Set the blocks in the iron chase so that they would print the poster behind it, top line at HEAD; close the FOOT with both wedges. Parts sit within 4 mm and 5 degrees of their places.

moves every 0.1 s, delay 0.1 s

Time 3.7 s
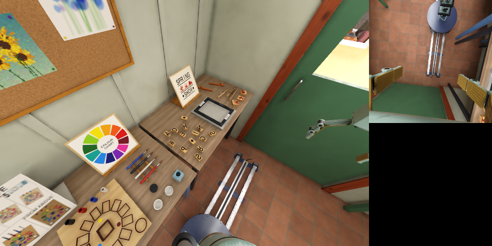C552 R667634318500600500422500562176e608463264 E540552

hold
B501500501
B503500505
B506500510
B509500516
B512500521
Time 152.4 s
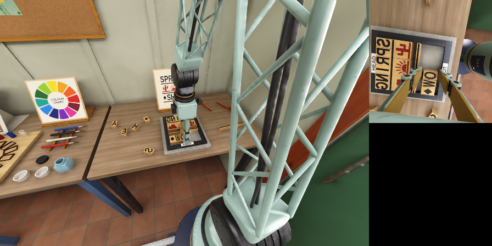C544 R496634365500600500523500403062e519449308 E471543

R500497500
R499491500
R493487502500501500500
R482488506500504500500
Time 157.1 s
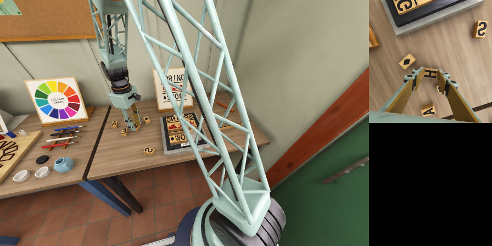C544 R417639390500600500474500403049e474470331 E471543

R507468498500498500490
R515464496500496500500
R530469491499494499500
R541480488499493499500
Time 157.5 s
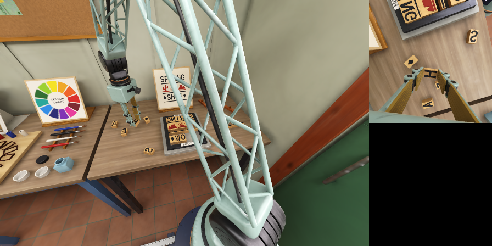C544 R421627389499600501477501403049e482464324 E471543

R548492486499493499500
R550497485499493499500
R550500486499493498500
R550500485499493497500
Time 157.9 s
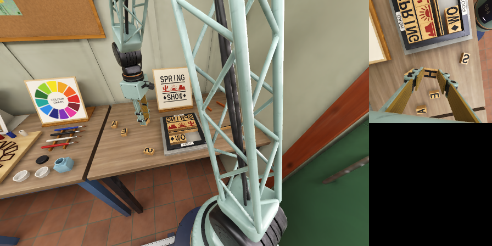C544 R440622384498600501488500401049e496456316 E471543

R550500485499493497500
R550500485500493498500
R550500485500493498500
R550501485499493497500
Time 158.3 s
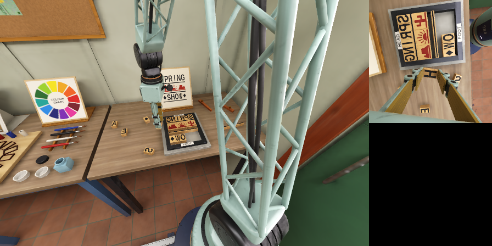C544 R462621378498600501499501400049e509451309 E471543

R550500486499493497500
R549500486499493497500
R548500485500493497500
R544502487500493497500
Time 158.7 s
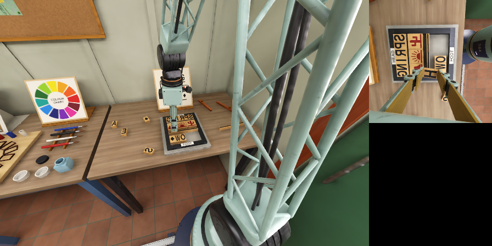C544 R484621372498600500510500400049e519448302 E471543

R536504489500493497500
R528506492499493497500
R517509495499495497500
R507512498500497497500
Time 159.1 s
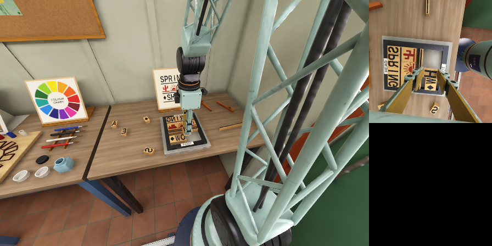C544 R500623367498600500520501402049e526446297 E471543

R502511499500498498500
R501507500
R500503500
hold
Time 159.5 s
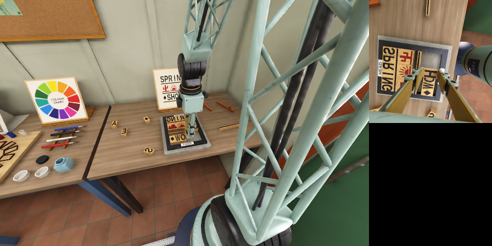C544 R502627367500600500524500403049e525447301 E471543

R500500500
hold
R500501500
R500504500
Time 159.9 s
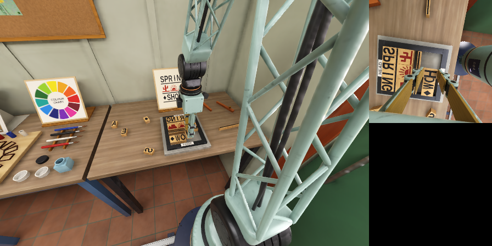C544 R502627367500600500524500403049e525447301 E471543

R501508500
R501511500
R500512500
R499511499
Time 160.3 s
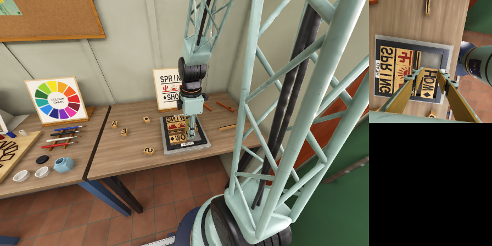C544 R502631367500600500524500403049e524448305 E471543

R499508499
R499505500
R499502500
R499501500
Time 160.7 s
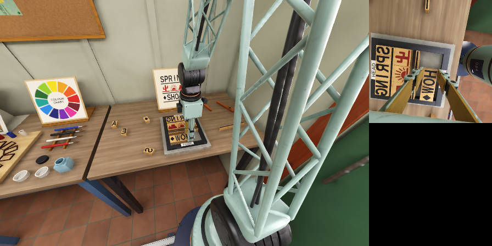C544 R502634367500600500524500403049e522449308 E471543

hold
hold
hold
R500500500500500500513
hold
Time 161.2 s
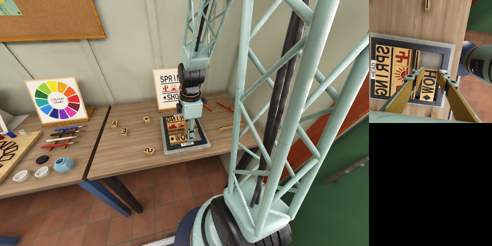C544 R502634367500600500524500403049e522449308 E471543

hold
hold
hold
hold
R500497500
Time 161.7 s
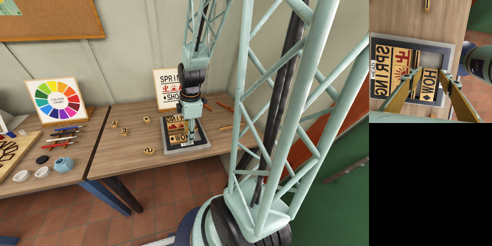C544 R502634367500600500524500403062e522449308 E471543

R500491500
R494487498500497500500
R483488494500492500500
R474492491500487500500
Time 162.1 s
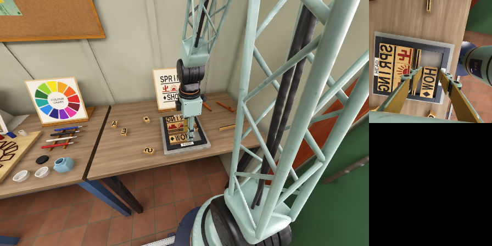C544 R500630366500600500527500404062e523448305 E471543

R470497488499484500500
R469500488499482500500
R468501488499482501500
R469500487499482502500
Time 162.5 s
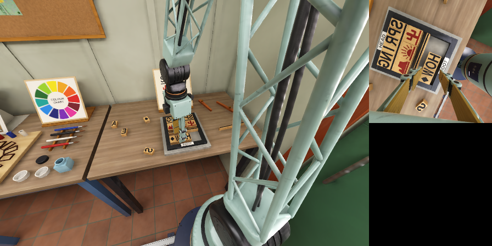C544 R487629361502600501550500413062e519448301 E471543

R469501488499482502500
R468501488499482502500
R468500488499481502500
R469500488498481502500
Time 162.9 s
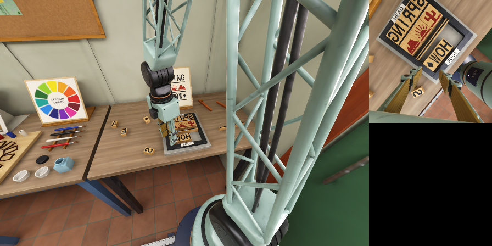C544 R471629355502600501574499433062e511448299 E471543

R469501488498482502500
R468501488498482502500
R468500487499482502500
R470503489499482502500
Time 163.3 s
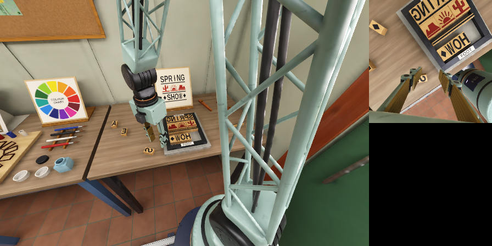C544 R459629350502600501588499453062e506449299 E471543

R473505490499482502500
R480508493498484502500
R489511495498489502500
R496511499499494502500
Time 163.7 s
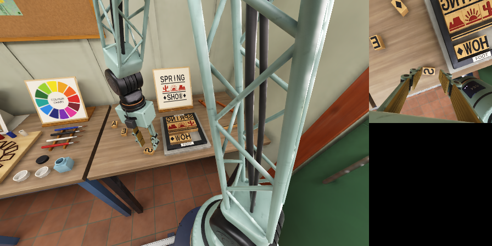C544 R449631346502600501597498476062e500451299 E471543

R499509499
R500506500500499502500
hold
hold
